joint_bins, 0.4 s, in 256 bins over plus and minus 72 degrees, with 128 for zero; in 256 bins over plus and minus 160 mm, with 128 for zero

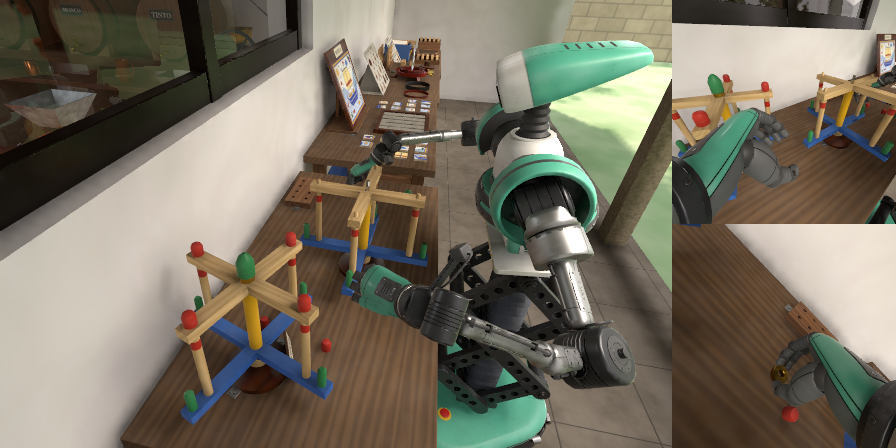R joints 24 68 -28 116 54 -58 26, 489 -286 58, -2 2 -100, 98 21 -2, 22, tips 15 29 124, 24 66 125, 7 66 125, -10 42 57, -22 42 51. L joints -26 51 61 110 118 -86 -11, 332 408 250, -1 -65 -76, -94 28 -22, 46, tips 15 -16 124, 21 -78 125, 4 -77 125, -13 -78 121, -28 -80 109. Torso joints 248. Base. Camera 317 978 774, 17 -81 -56, -98 -22 2

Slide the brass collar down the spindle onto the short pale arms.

143 124 135 137 146 104 139 20 128 128 128 128 128 128 128 128 128 127 129 127 128 128 128 128 128 128 128 128 128 128 122 128 128 128 128 128 128 128 128 128 128 128 128 128 128 128 128 128 128 128
